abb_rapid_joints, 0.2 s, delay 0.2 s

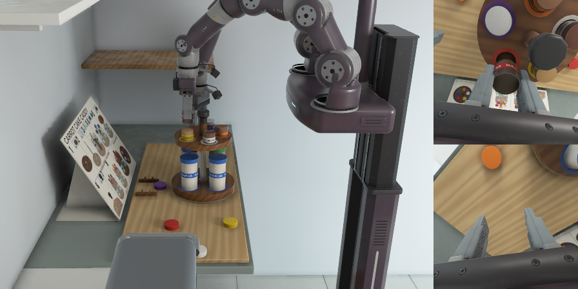R joints 4 34 36 88 0 20 25, 443 -219 162, 1 0 -100, 49 87 0, 56. L joints -29 32 35 64 -1 49 29, 474 -42 267, 1 1 -100, 2 100 1, 36. Torso joints 888. Base. Camera 436 1548 798, -3 -93 -37, -100 3 1
T_ROB_R: MoveAbsJ [4.4,34.4,36.2,88.5,-0.2,20.4,24.9], vmax, fine, tool0;
T_ROB_R: g_MoveTo 56.4;
T_ROB_L: MoveAbsJ [-29.4,31.8,35.0,64.0,-0.8,49.1,28.7], vmax, fine, tool0;
T_ROB_L: g_MoveTo 36.3;
Set_torso [887.7];
Set_base [0.0,0.0,0.0];

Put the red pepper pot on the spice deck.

T_ROB_R: MoveAbsJ [4.3,34.5,36.2,88.5,-0.2,20.4,25.0], vmax, fine, tool0;
T_ROB_L: MoveAbsJ [-29.4,32.0,35.2,64.0,-0.8,48.6,28.7], vmax, fine, tool0;
T_ROB_L: g_MoveTo 26.5;
Set_base [-0.1,-0.1,0.0];
